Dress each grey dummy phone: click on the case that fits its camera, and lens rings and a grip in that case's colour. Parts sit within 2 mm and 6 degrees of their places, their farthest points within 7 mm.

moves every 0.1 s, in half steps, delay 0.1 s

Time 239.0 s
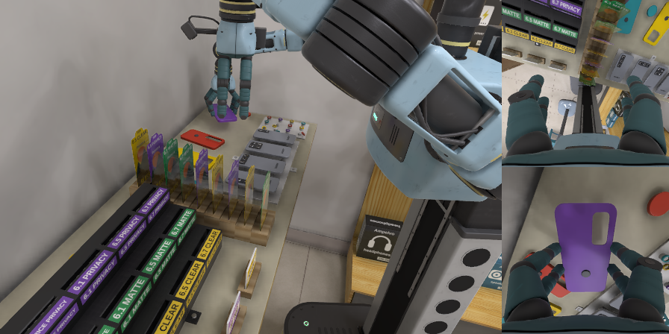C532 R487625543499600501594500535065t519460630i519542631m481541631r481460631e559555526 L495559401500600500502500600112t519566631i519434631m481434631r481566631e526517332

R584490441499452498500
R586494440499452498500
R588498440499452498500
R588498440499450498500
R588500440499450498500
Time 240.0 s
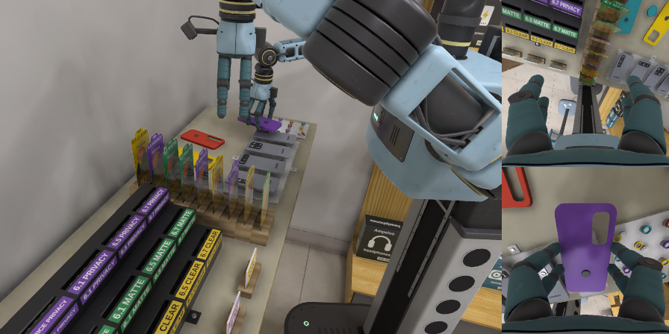C532 R520624521499600501552500586065t519460630i519542631m481541631r481460631e594555531 L495559401500600500502500600112t519566631i519434631m481434631r481566631e526517332

R572516449497460497500
R557520459499468498500
R538518473499480498500
hold
hold
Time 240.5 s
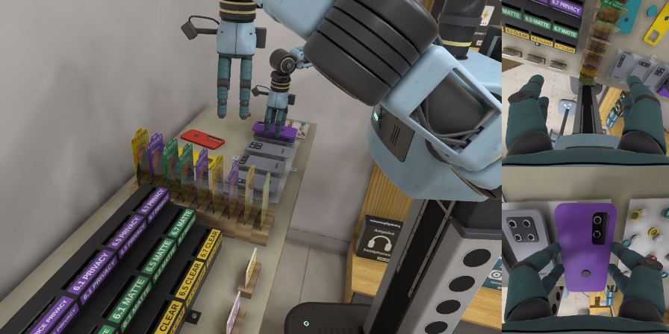C532 R531627513499600501530500595065t519460630i519542631m481541631r481460631e604555529 L495559401500600500502500600112t519566631i519434631m481434631r481566631e526517332

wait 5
R502500499
hold
hold
hold
R500506500
R500514500500498500500t500527495i500457487m500457488r500541488
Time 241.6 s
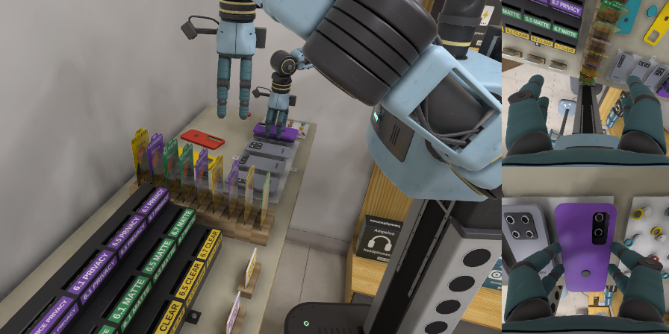C532 R532627513500600500530500596065t519460630i519542631m481541631r481460631e605555529 L495559401500600500502500600112t519566631i519434631m481434631r481566631e526517332

R500518500
R502520499
R502518499500500500500
R502518499
R502520499
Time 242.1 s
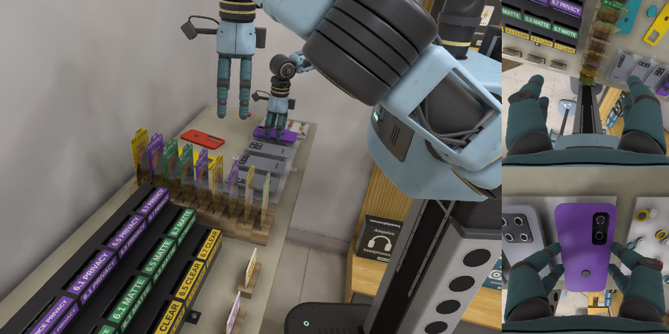C532 R532631513500600500529500596065t519460631i519542631m481541631r481460631e604555529 L495559401500600500502500600112t519566631i519434631m481434631r481566631e526517332

R502522499
R503522497
R503526497
L500500500
hold
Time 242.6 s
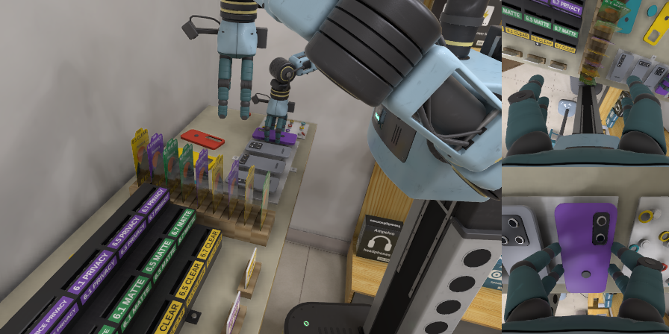C532 R531633513499600501529499596065t519460630i519542631m481542631r481460631e602554529 L496558400500600500502500600112t519566631i519434631m481434631r481566631e526517332

R503512497e502510499
R504500499
R503496497
R503494497
R503494497
